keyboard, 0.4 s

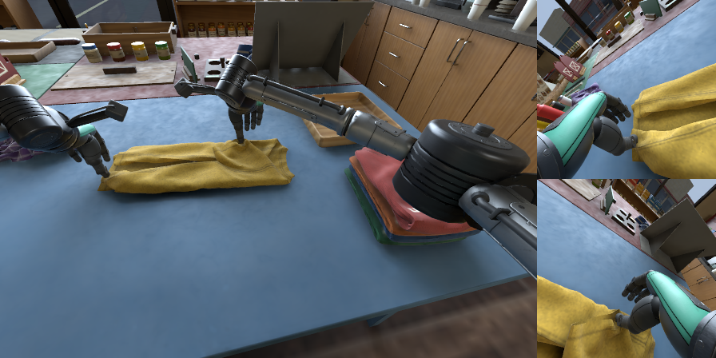R -61 339 511, 1 99 10, 2 -10 99, 34, tips 15 23 125, 21 71 126, 4 71 126, -13 72 122, -28 74 110. L -360 348 380, -4 100 8, 48 9 -87, 35, tips 15 -22 124, 21 -72 125, 4 -72 125, -13 -72 122, -28 -74 110. Base. Head -6 30. Camera 378, 2 71 70, 100 -3 0

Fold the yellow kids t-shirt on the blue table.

R> d2 r5 w12 i3 q2 z7 thumb 0 -4 0 index 0 5 0 middle 0 5 0 ring 0 5 0 little 0 4 0 L> a7 r6 w11 i1 e4 z9 thumb 0 5 0 index 0 -5 0 middle 0 -5 0 ring 0 -5 0 little 0 -5 0
